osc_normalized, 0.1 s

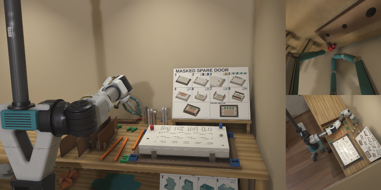R 896 -191 46, 43 -46 -78, 85 50 18, 20, tips 0 -36 199, 6 3 199, -6 4 200. Base. Camera -780 -635 609, 94 23 -25, 22 -97 -6

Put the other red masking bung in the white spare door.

[0.005, 0.007, -0.052, 0.000, -0.005, 0.006, 0.77, 0.000, 0.000, 0.000, 0.000, 0.000, 0.000, 0.000, 0.000, 0.000, 0.000, 0.000, 0.000]
